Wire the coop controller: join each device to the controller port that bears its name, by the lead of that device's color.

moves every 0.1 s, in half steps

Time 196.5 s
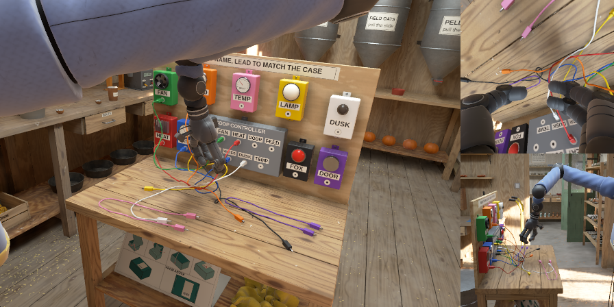C521 R490599467526595516451499587034t500471659i515528660m485528660e538477384

R439580437497566503500e449486586
R442584438497566503500e448486585
R454576451497556503500e468524565
R466572463499542503500e488552542
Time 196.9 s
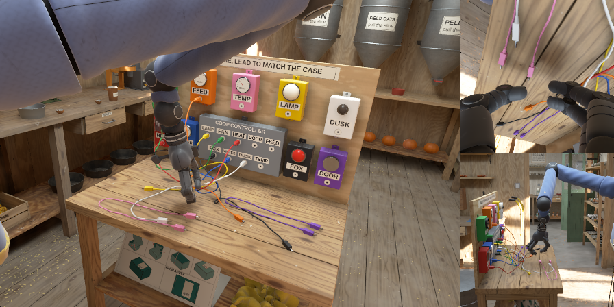C521 R479615455529596503492499600034t500471659i515528660m485528660e528476401

R481560478499528503500
R491542491498516501500
R495520498
R496504500500502500500
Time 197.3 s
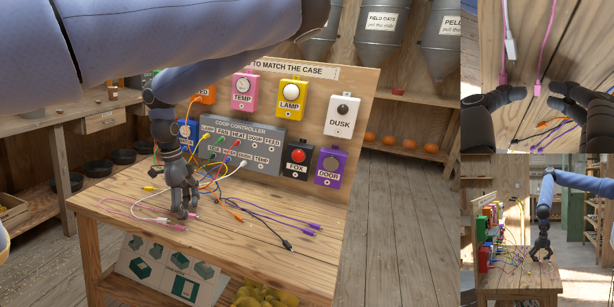C521 R476628451528596497511500599034t500471659i515528660m485528660e527485406

hold
hold
hold
hold
hold
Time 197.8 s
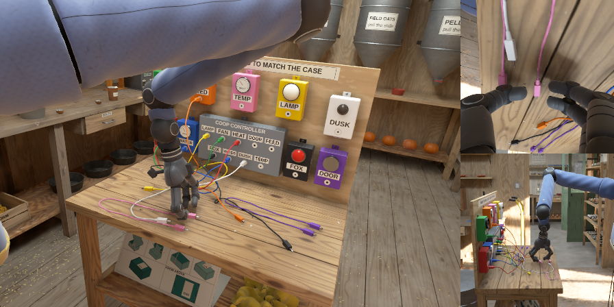C521 R476628451528596497512499599034t500471659i515528660m485528660e527485406

hold
hold
R499504498500498500500t500505500i500495500m500496500
R502512499500496500500
R502518499i500495500m500496500
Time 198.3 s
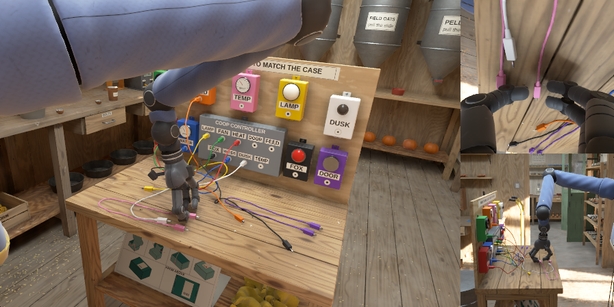C521 R477630451528596498510500599027t500475659i515524660m485525660e528486406

R499518498t500503500i500495500m500496501
R497514499i500495500m500496501
R496506500t500502499i500495500m500495500
R497504497t500503500m500495500
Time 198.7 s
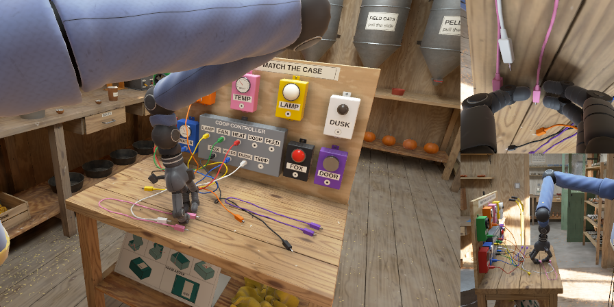C521 R477632451527596498510499599019t500478658i515519658m485520660e528488406

Rt500503500i500497502m500495500
Rt500504500i500497502m500495500
Rt500504500i500497502m500495500
Rt500504500i500497502m500495500
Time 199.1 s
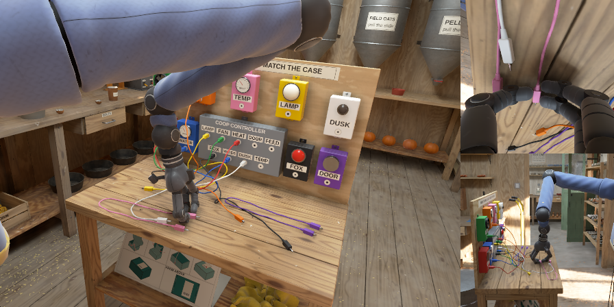C521 R477632451527596498510499599010t500482659i515515658m485515660e528488406

Rt500504500i500497502m500495500
Rt500499500i500497502m500500499
Ri500497502
Rt500504497i500499500m500495497
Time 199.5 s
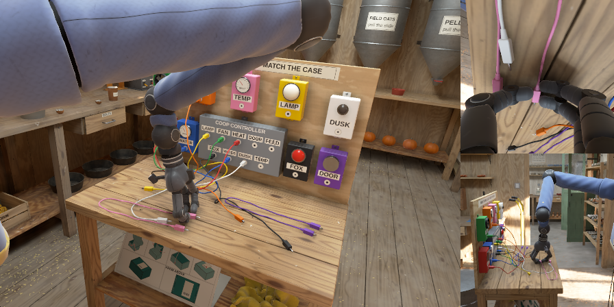C521 R477632451527596498510499599009t500482659i515512658m485514660e528488406

Rt500512493i500494497m500489495
Rt500518489i500489494m500484492
Rt500519488i500488494m500484491
R497502499
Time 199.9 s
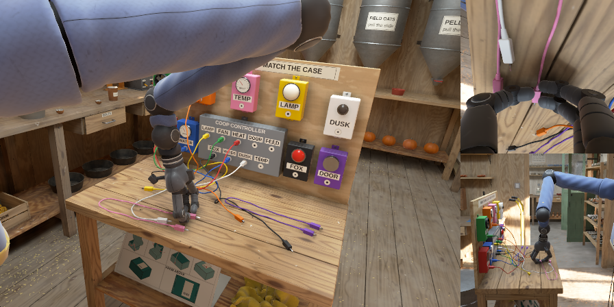C521 R477632451527596498510499599005t500484658i515511657m485513659e528489406

hold
R497500499
R497490499
R500474500498498501500e505478487
R507452501498488501500t500518489i500489495m500483492e508462474
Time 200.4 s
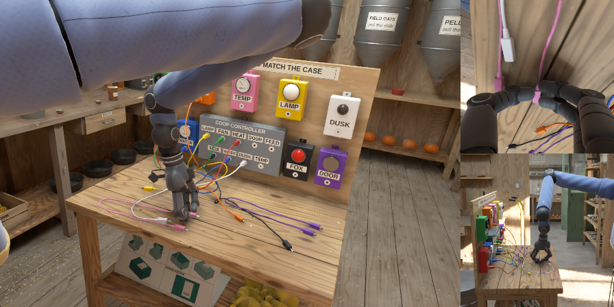C521 R477631451527596498510500600005t500485658i515511658m485513660e528486405

R518436501500478500500t500515491i500492496m500486493e516458458
R544428505500462500500t500514492m500486494e533452426
R569428508500446500500t500516490i500490495m500484492e545454399
R584438513500442500500t500518489i500488494m500483491e550468386
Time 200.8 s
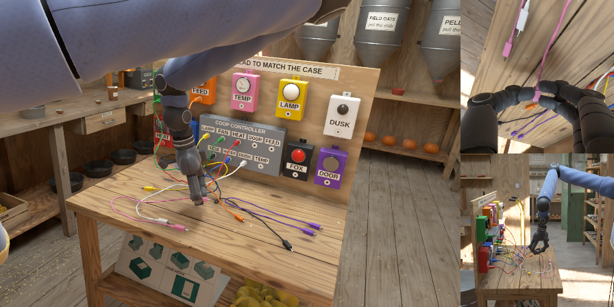C521 R487615452527596505481500598005t500485659i515511659m485513661e534475390

R591450518500442500500t500520487i500486493m500481489e549484384
R591466532502440499500e541500396
R588474546502440499500i500486492e532508415
R581486563502440499500t500520486m500480488e524516441
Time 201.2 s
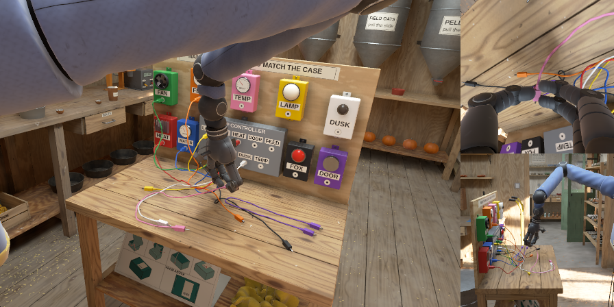C521 R505608458522596515444500583004t500485659i515511660m485513662e543473368

R573498579502438499500e516522471
R564508590501438497500e507526501
R556514596501440497500e501524522
R545516592502458499500e499536533
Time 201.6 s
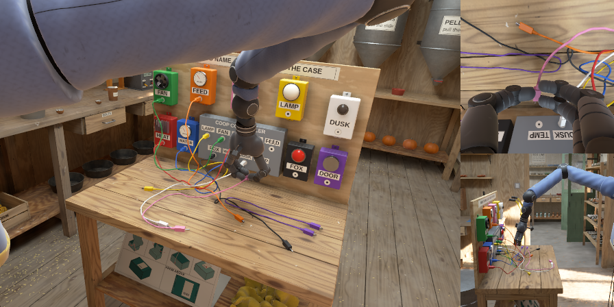C521 R522609479512597523410500544004t500485659i515511660m485513662e544477368

R531514578504482498500e501552537
R519510557e499544533
R512506541502500499500e494522531
R502502525t500519487i500487492m500481489e495512522
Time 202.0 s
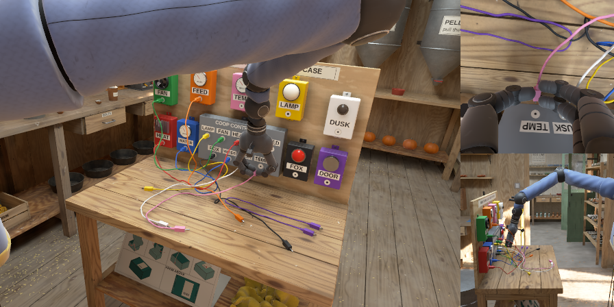C521 R528612493509596525407500537004t500485659i515511660m485513662e543483375

R498500510t500515490i500490494m500484491
Rt500515491m500484492
hold
hold
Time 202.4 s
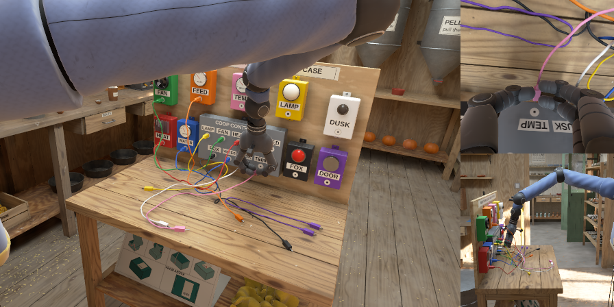C521 R528612494510596525407500537004t500485660i515511660m485513662e543484376

hold
hold
R497494503504500498500
R500490509507498497500
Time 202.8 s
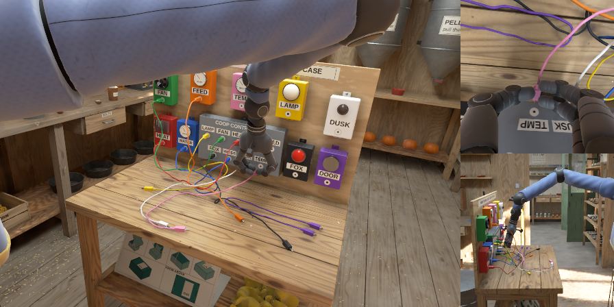C521 R528612495510596526407500537004t500485660i515511660m485513662e543484376

R502488510507498497500
R502490510505498498500
R501494508
R501496508502500499500
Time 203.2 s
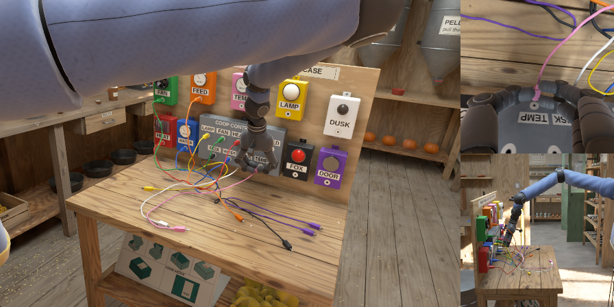C521 R529611497511595530406500535004t500485660i515511660m485512662e544484375

R501496508
R501496508
R500496509
R499496507
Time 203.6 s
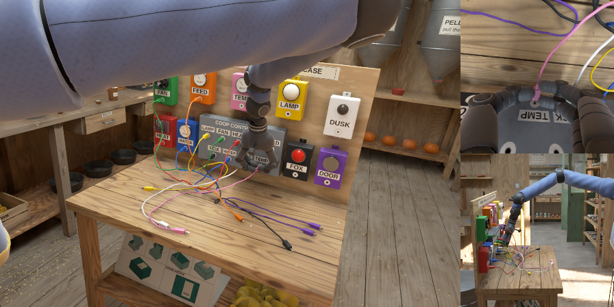C521 R530611499511595530407500536004t500485660i515511660m485513662e543484376

Rt500517489i500489494m500484491
R501496506t500518488i500487493m500482490
Rt500520486i500486492m500481488
R500496504t500521486m500480488
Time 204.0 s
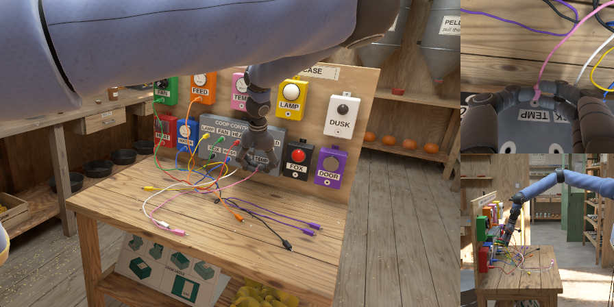C521 R530611499511595530407500536004t500485660i515511660m485513662e543485376

hold
hold
hold
R501498506
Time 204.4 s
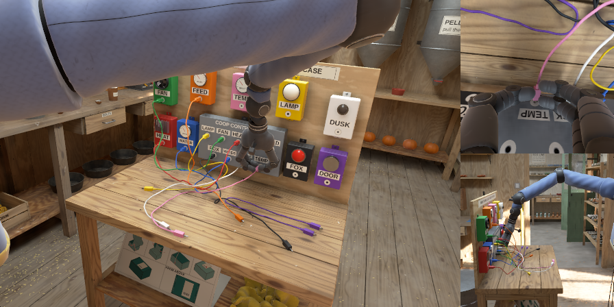C521 R530611499511595530407500536004t500485660i515511660m485513662e543484376

R501498508
R500498511i500485491
R501498513
R501498513
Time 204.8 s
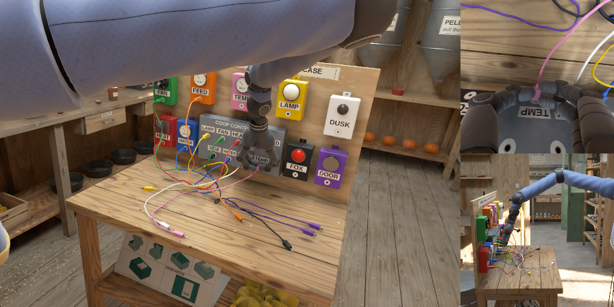C521 R531611501511595530407500536004t500485660i515511660m485513662e543485378

R504498514
R505498515
R505498515
hold
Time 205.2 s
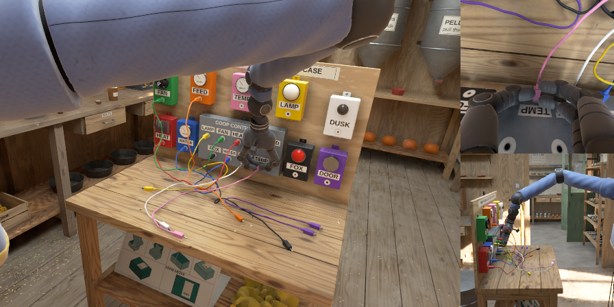C521 R532611502511595530407500535004t500485660i515511660m485513662e542485379

R502498514
hold
hold
hold
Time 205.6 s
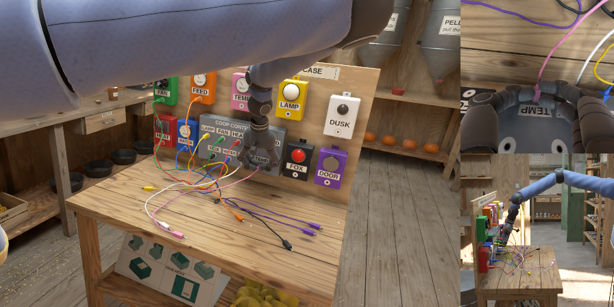C521 R532611502511595530406500535004t500485660i515511660m485513662e542485379

R501498506
R498496501t500513491i500492494m500488492
R497496499t500498496i500506498m500503496
Rt500487499i500514500m500513498
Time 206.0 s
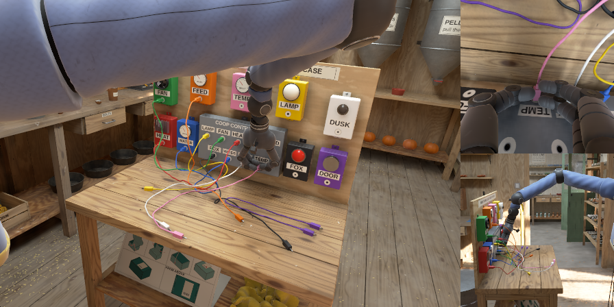C521 R532611502511595530406500535005t500485659i515511659m485513661e543485378

Rt500485500i500517501m500516499
R495492498t500487502m500513501
R497488488t500495501i500506501m500506501e500494496
R501484478499502498500t500499500m500501500
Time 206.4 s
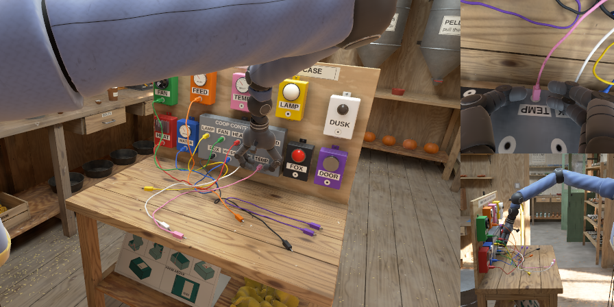C521 R532610501511595530407500536035t500470659i515527660m485528660e543484377

R503474462500506500500
R501468443500514500500
R497462420498530501500
R490466408498546501500e511482451
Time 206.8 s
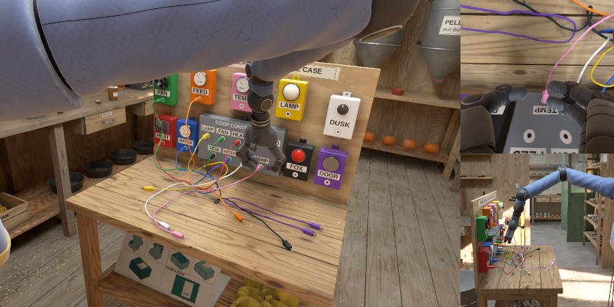C521 R533604489515595529412500547035t500471659i515528660m485528660e546481367

R480484415498558501500e504488479
R471502430496568502500e496496511
R466516447497572503500e488502538
R466524458496572502500
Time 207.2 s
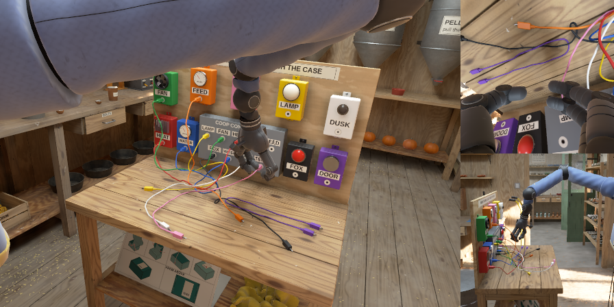C521 R528603473526595519445499583035t500471659i515528660m485528660e545478366

R466528458496572502500
R464528459497572503500e486518552
R464528459497572503500e483512551
R465528461497572503500e476494554
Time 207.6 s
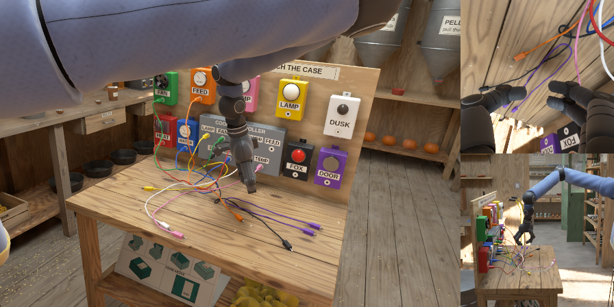C521 R522609464529596504490499599035t500471659i515528660m485528660e542481376

R468534462499572503500e481500546
R469538466498570501500e490524537
R475546468499562503500e500544524
R483546477501548502500e504544514
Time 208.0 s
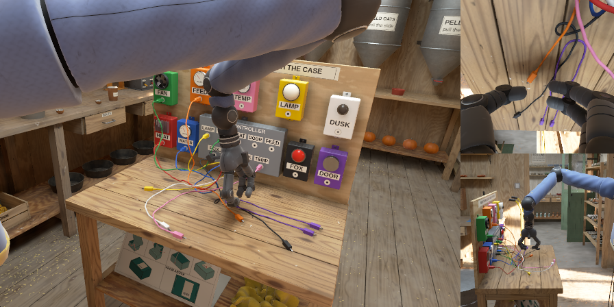C521 R515619455525596487547499588035t500471659i515528660m485528660e540484384

R490544487500532500500
R493536494500518500500
R495518498500508500500
hold
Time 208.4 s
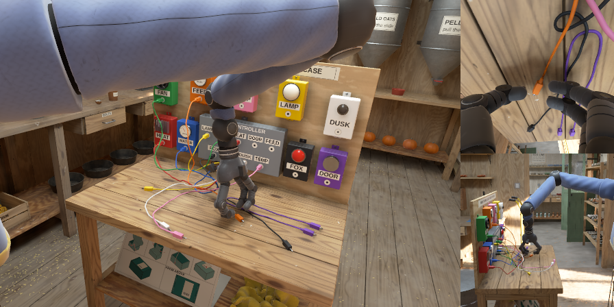C521 R514627453522596483561500579035t500471659i515528660m485528660e540490387

hold
hold
R498506501501500502500t500505500i500495500m500496500
R499514503t500506500m500495500
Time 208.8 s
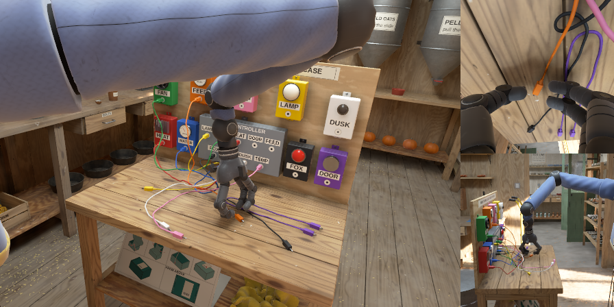C521 R514628453522596483561500579033t500472659i515527661m485527660e540491386

R500518500500498500500i500494500m500495500
R498520501500498500500t500503500i500494500m500495500
R496514500t500502500i500494500m500495500
R495508498t500502500i500495500m500495500
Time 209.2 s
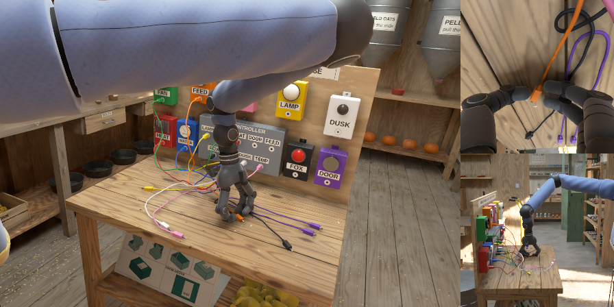C521 R514632454522596484561500579021t500477659i515519659m485521660e540493387

Rt500503500i500496501m500495500
Rt500504500i500497502m500495500
R497504497t500504500i500497502m500495500
Rt500504500i500497502m500495500
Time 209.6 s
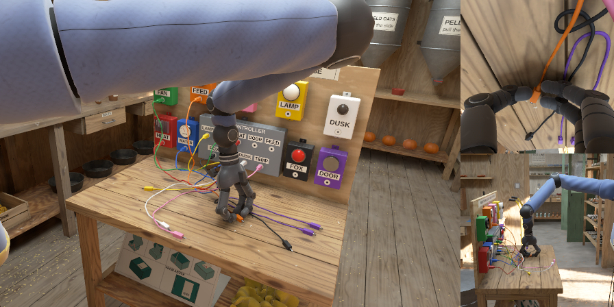C521 R514632454521596484561500579012t500481659i515515658m485515660e541494387

Rt500504500m500495500
Rt500505499i500497502m500495500
Rt500503498i500499501m500497499
Rt500511493i500493498m500491495
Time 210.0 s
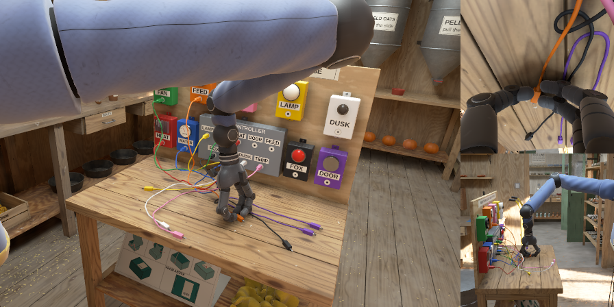C521 R514632454521596484561499579008t500483660i515514658m485512661e541494387

Rt500518488i500487494m500485491
Rt500519487i500486494m500484490
Rt500519487
Rt500520487i500487494m500483490
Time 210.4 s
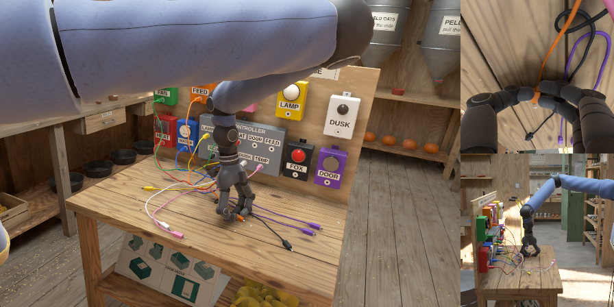C521 R514632454521596484561500579005t500484659i515511657m485512660e540494387

hold
hold
hold
hold
hold
